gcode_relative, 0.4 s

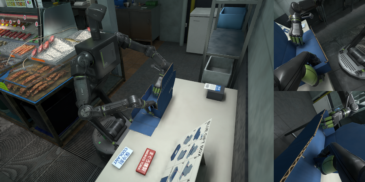R 490 -92 19, 45 5 -89, 7 99 9, 0, tips 13 37 123, 20 51 125, 5 51 124, -13 49 121, -29 49 110. L 406 141 28, -20 7 -98, -5 100 9, 35, tips 16 -27 123, 21 -75 125, 4 -81 125, -12 -88 121, -28 -90 109. Base. Camera 849 -871 870, -42 68 -60, 88 48 -7

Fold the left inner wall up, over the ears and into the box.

T2 G91 G1 X-0.2 Y4.6 Z-1.6 A3.1 B0.2 C-0.6 S23.7
T2 M100 (thumb) 0.1 -4.8 -1.1
T2 M100 (index) 0.6 4.3 -1.2
T2 M100 (middle) 0.0 3.7 -1.0
T2 M100 (ring) 0.0 1.4 0.0
T2 M100 (little) 0.4 2.0 0.1
